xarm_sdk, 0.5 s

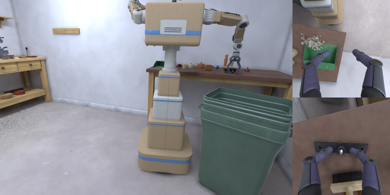R 243 -632 884, 0 0 -100, 44 90 0, 45, tips 0 -31 146, 0 30 147. L 361 198 1114, 0 1 -100, 1 100 1, 60, tips 0 39 146, 0 -38 147. Base. Camera -1413 59 1116, 94 9 -32, 11 -99 2
right.set_servo_cartesian([242.9, -632.3, 884.4, 180.0, -0.2, 153.7])
right.set_gripper_position(302)
right.move_thumb(0.0, -31.0, 145.8)
right.move_index(0.0, 30.4, 146.8)
left.set_servo_cartesian([360.7, 197.8, 1113.7, 179.5, -0.2, 179.7])
left.set_gripper_position(405)
left.move_thumb(0.0, 38.6, 145.9)
left.move_index(0.0, -38.0, 146.5)
base.move(0.0, 0.0, 0.0)

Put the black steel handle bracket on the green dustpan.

right.set_servo_cartesian([243.5, -632.4, 882.7, 180.0, -0.1, 153.7])
right.set_gripper_position(265)
right.move_thumb(0.0, -27.0, 145.8)
right.move_index(0.0, 25.4, 146.8)
left.set_servo_cartesian([360.9, 197.8, 1113.9, 179.5, -0.2, 179.7])
left.set_gripper_position(408)
left.move_thumb(0.0, 38.8, 145.9)
left.move_index(0.0, -38.4, 146.6)
base.move(0.1, -0.1, 0.0)
